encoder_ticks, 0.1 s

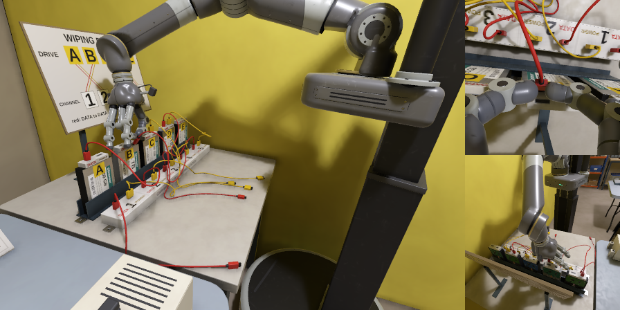R joints -15 72 29 56 -45 83 -102, 624 343 184, -26 1 -97, -42 90 12, 7, tips 0 -17 159, 30 95 176, 0 13 161, -30 95 177. Torso joints 863. Base. Camera -53 755 454, 52 -76 -39, -80 -59 8
1879,2865,2375,2687,1539,2991,890,7,0,-17,159,30,95,176,0,13,161,-30,95,177,863,0,0,2048

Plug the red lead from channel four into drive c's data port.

1889,2840,2378,2724,1552,2928,950,0,0,-4,150,30,95,176,0,-6,149,-30,95,177,863,0,0,2048
